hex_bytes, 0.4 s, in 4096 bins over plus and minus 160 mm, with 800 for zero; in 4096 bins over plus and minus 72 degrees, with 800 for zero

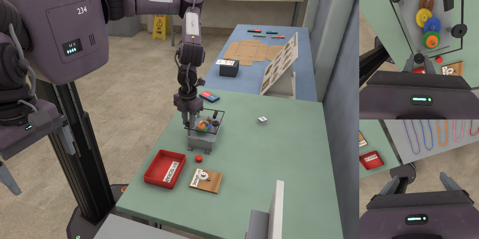R -281 351 358, 0 100 0, -53 0 -85, 110. L 7 602 827, 0 100 0, 72 0 -69, 26. Base. Camera 711, -3 58 82, 100 5 0

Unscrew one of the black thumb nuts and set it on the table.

8008008008008008000008037FE7FC7F88062BCFFF800800800
